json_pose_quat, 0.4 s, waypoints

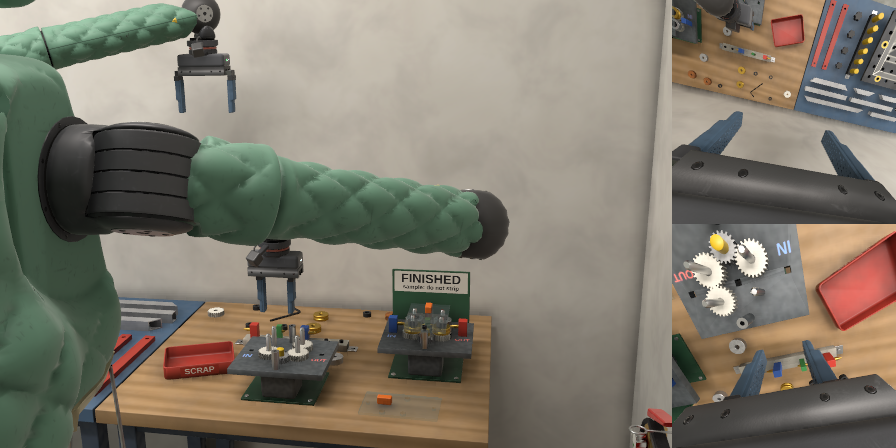R 709 -219 131, -1 0 -100, 1 100 0, 51. L 902 -16 538, 0 0 -100, 0 100 0, 110. Base. Camera -766 -657 718, 95 19 -26, 19 -98 -3
{"right": {"position": [0.709, -0.219, 0.131], "rotation": [0.004, -0.003, -1.000, -0.002], "gripper": 0.051}, "left": {"position": [0.902, -0.016, 0.538], "rotation": [0.002, 0.000, -1.000, -0.001], "gripper": 0.110}, "base": [0.000, 0.000, 0.000]}

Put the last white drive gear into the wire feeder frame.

{"right": {"position": [0.827, -0.106, 0.098], "rotation": [0.000, -0.003, -1.000, -0.003]}, "left": {"position": [0.901, -0.017, 0.539], "rotation": [0.001, 0.000, -1.000, -0.001]}}
